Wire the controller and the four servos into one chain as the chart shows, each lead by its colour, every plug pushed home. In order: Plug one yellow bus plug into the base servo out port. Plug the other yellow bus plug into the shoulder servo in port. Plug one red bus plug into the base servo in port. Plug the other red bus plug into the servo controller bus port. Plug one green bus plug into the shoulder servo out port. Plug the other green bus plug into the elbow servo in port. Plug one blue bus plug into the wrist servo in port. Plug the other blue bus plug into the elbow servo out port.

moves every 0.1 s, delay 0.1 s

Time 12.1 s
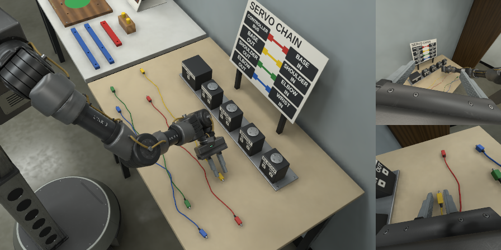C552 R529791418539564434414500449026e461727399 L399636521592529473470505405110e300630588

R500511501
R500507501
R500503500
hold
R500500499
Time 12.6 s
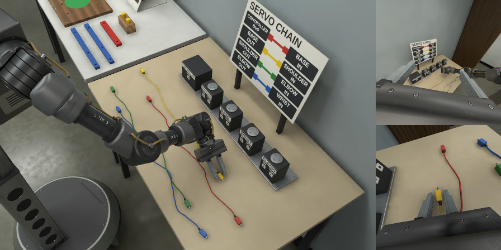C552 R529796418539564434414500449026e461727402 L399636521592529473470505405110e300630588

hold
hold
R500500500500500500474
hold
hold
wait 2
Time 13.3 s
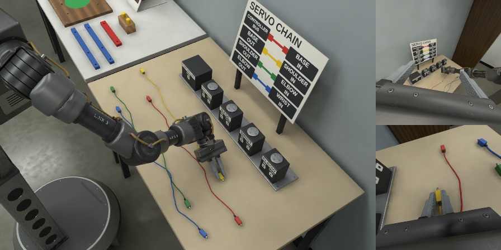C552 R529796418539564434414500449014e461727402 L399636521592529473470505405110e300630588

hold
R500499500
R500496500
R499491501500498500500
R499486504500494500500
R498482508500489500500
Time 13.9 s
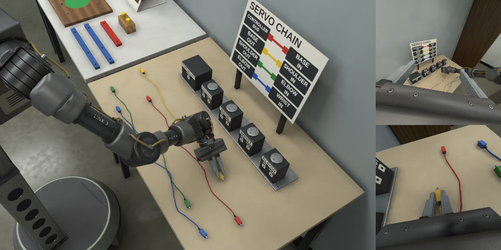C552 R529794418540564435415500447013e461727401 L399636521592529472470505405110e300630588

R497480512500484500500
R495480516500481500500
R494482519500479500500
R493485522500479500500
R493487524500479500500
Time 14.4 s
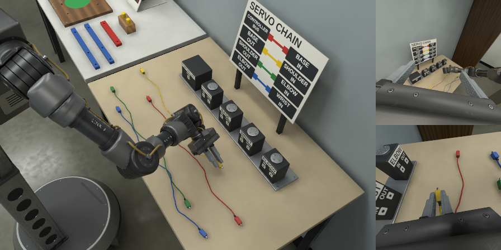C552 R527784426558564450435500424013e461725389 L399636521592529472470505405110e300630588

R493489525500480500500
R493491526500480500500
R493492528500479500500
R493494529500479500500
R493496529500479501500
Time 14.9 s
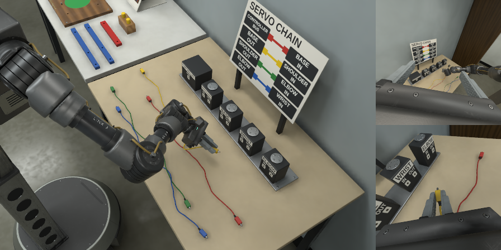C552 R523780437571564471462500407013e465718384 L399636521592529473470505405110e300630588

R494499530501479501500
R495501530501479501500
R497503530500480500500
R499505529500480500500
R503507528500479500500
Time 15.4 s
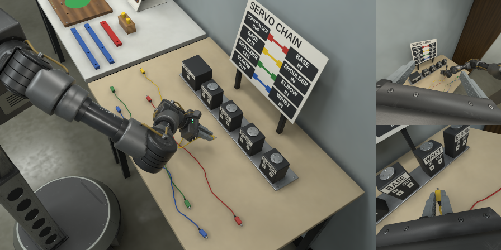C552 R520780454577564500500500400013e475706386 L399636521592529473470505405110e300630588

R507509526500479500500
R511510524500479500500
R513509521501479500500
R514507517501479500500
R511504512500481500500
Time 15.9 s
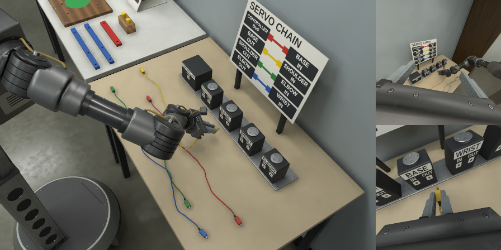C552 R524784466572564527535500406013e480699392 L399636521592529473470505405110e300630588

R508502508500485500500
R504501505500490500500
hold
hold
hold
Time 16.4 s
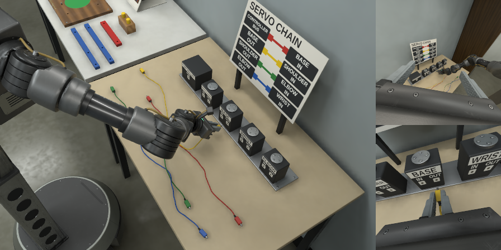C552 R527785469565564540552500415013e481697391 L399636521592529473470505405110e300630588

R505500502
R509499504500500501500
R512499506
R510500506
R509500505
R507499505
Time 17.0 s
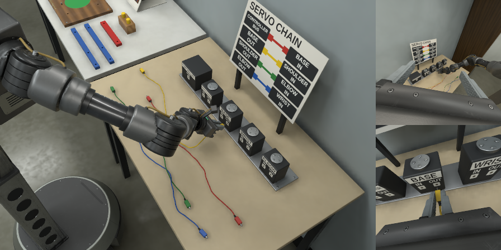C552 R530785471565565540552500415013e481697393 L399636521592529473470505405110e300630588

R507499505
R508499505
R511499506
R512499507
R512500506
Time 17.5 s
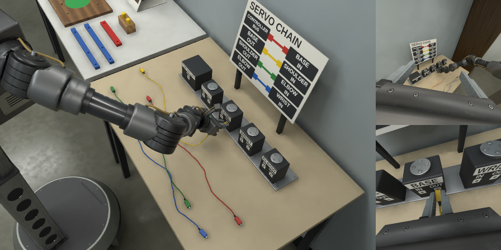C552 R534785473564566540553500415013e482697396 L398636520592529473470506405110e300630588

R510500506
R503499502
R499499499
R498499499
R498499499501500499500
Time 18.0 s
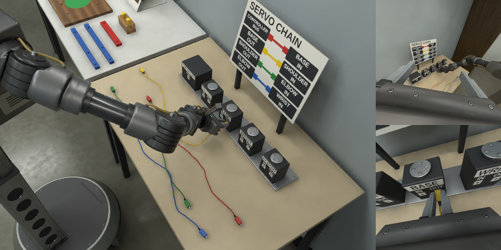C552 R535785473565565540552500415013e482698396 L399636520592529473470505405110e300630588

hold
hold
hold
R498499499500500500513
hold
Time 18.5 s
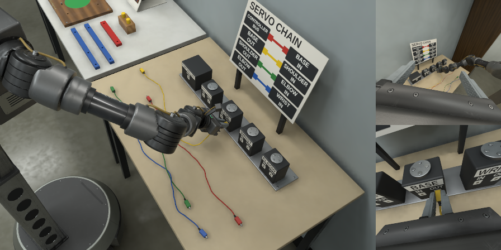C552 R535785473565564540552500415013e482698396 L399636521592529473470505405110e300630588

R498499499
hold
R499498499
R496493498
R489486498500498500500
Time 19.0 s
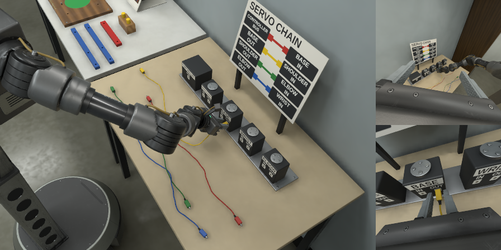C552 R534785473565564540552500415026e481698395 L399636521592529473470505405110e300630588

R478478499500494500500
R466476507500489500500
R457480521500484500500
R453488534500480500500
R454494542501479500500
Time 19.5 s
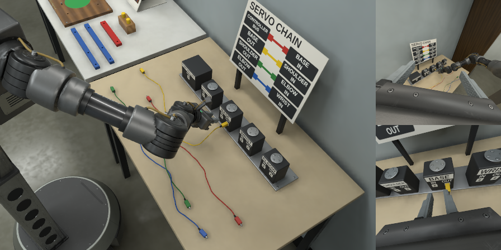C552 R521776475559565548563500423026e482692388 L399636520592529472470506405110e300630588

R455498545501479500500e503504518
R455499546500479500500
R456500546500480500500
R457501546500480500500
R458502546500479500500
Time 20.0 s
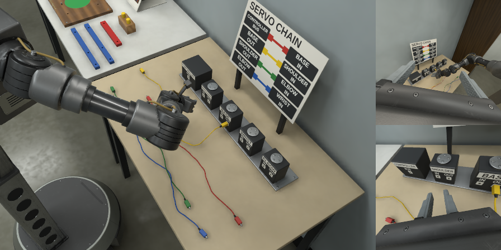C552 R498774497539564566586500450026e483694397 L399636521592529473470505405110e300630588

R459503547500479500500
R459504547500479501500
R458505548500479501500e498505542
R459504547500480500500e496503544
R459505547500480500500e493504546
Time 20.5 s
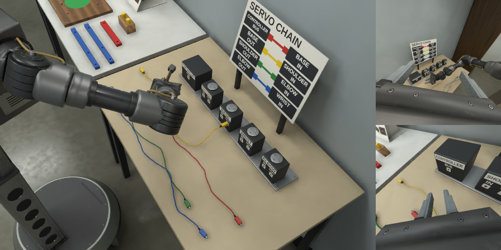C552 R477776520513564576599500483026e482698414 L399636521592529473470505405110e300630588

R460506546500480500500e490505547
R460508546500479500500
R461509545500479500500
R461510546500479500500
R464512542500480500500
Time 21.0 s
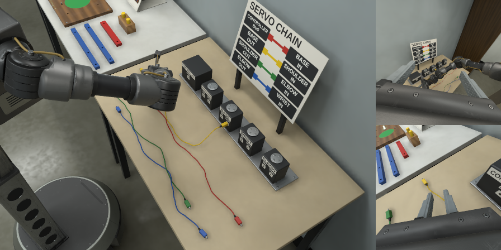C552 R457780543486564575598500519026e476701438 L399636521592529473470505405110e300630588

R469514536500480500500
R477514525500482500500
R486512514500486500500
R494507506500491500500
hold
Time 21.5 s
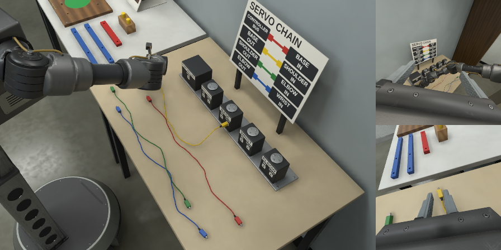C552 R443786558462564567587500549026e463703460 L399636521592529473470505405110e300630588

R500500500
hold
hold
R497510508500498500500
R494518514500497500500
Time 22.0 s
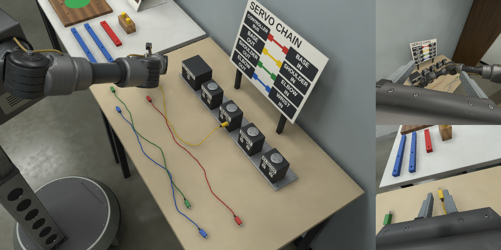C552 R442787559460564566586500552026e462704462 L399636521592529473470505405110e300630588

R493521513
R498516506
R500511501500500499500
R500508498
hold
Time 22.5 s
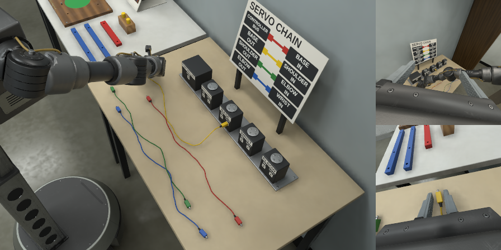C552 R440795563458564564584500554026e449710470 L399636521592529473470505405110e300630588

R500502500
hold
hold
hold
R501500499500500500474
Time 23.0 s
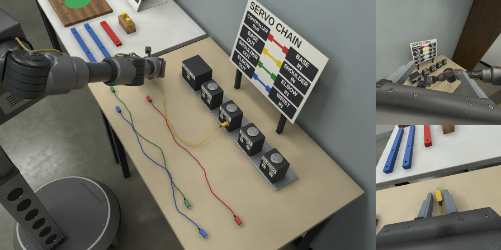C552 R440796563458564564584500554026e448710470 L399636521592529473470505405110e300630588

hold
hold
hold
hold
hold
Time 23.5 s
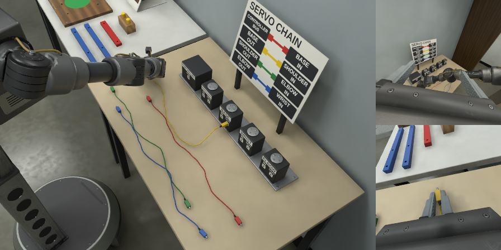C552 R441796563458564564584500554013e448710470 L399636521592529473470505405110e300630588

R500498500500502500500
R501494499500506500500
R506488495500512500500
R512481489500517500500
R518477481500519500500
